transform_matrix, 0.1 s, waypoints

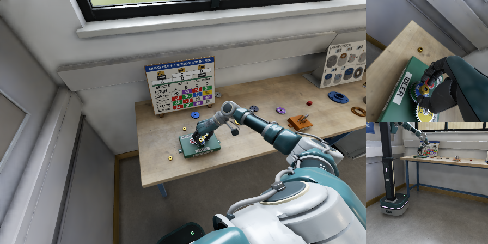R 451 -297 939, 2 9 -100, 21 97 9, 28, tips 15 25 125, 24 69 125, 6 68 125, -10 40 66, -21 39 60. Base. Head -25 51. Camera 120 -38 1601, 57 -26 -78, -42 -91 0
matrix: -0.978 0.209 0.019 0.451 0.210 0.974 0.090 -0.297 0.000 0.092 -0.996 0.939; gripper: 0.028; thumb: 0.015 0.025 0.125; index: 0.024 0.069 0.125; middle: 0.006 0.068 0.125; ring: -0.010 0.040 0.066; little: -0.021 0.039 0.060
base: 0.000 0.000 0.000
head: -0.429 0.894

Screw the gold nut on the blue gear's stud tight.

matrix: -0.760 -0.647 -0.057 0.452 -0.650 0.757 0.069 -0.295 -0.002 0.090 -0.996 0.938; thumb: 0.015 0.025 0.124; middle: 0.007 0.069 0.125; ring: -0.010 0.041 0.065; little: -0.021 0.039 0.059
base: 0.000 0.000 -0.001
